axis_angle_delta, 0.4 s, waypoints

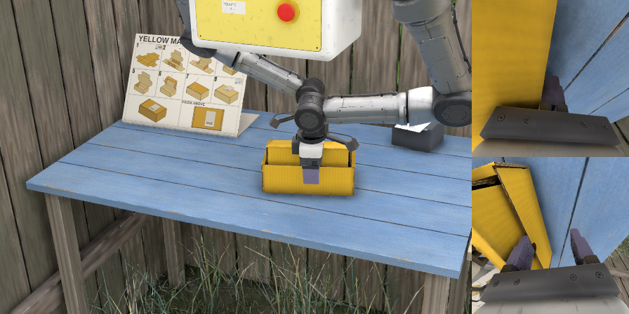R 202 4 91, 18 5 -98, -94 -30 -18, 65. L 391 84 45, 3 0 -100, 95 30 2, 0. Base. Camera -1207 -564 871, 79 44 -44, 47 -88 -5

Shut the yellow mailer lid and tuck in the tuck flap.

right position: -1.1 -1.1 1.5; rotation: 0.31 -0.95 -0.09 5.0; gripper: 6.6
left position: 0.1 0.3 -1.8; rotation: 0.41 -0.91 -0.01 5.1
base: 0.0 0.0 0.0
